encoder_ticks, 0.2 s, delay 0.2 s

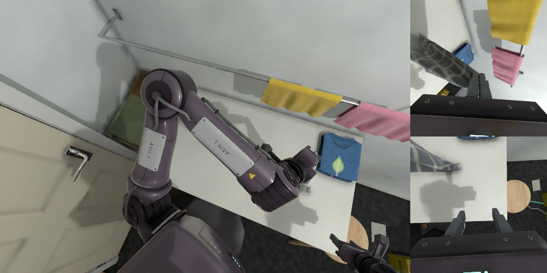R joints 125 77 -135 121 -60 -3 102, 444 -310 181, 26 14 -96, 46 -89 0, 56. L joints 131 21 -107 122 -68 -20 96, 516 1 397, 77 -15 -62, 62 0 78, 2. Torso joints 784. Base. Camera 229 97 988, 16 29 -94, 73 -68 -9
3465,2928,514,3420,1363,2010,3214,56,3538,2292,834,3431,1272,1816,3142,2,784,0,0,2048

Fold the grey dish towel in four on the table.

3404,2905,480,3396,1450,1974,3192,56,3535,2288,828,3434,1276,1807,3147,0,824,0,0,2048
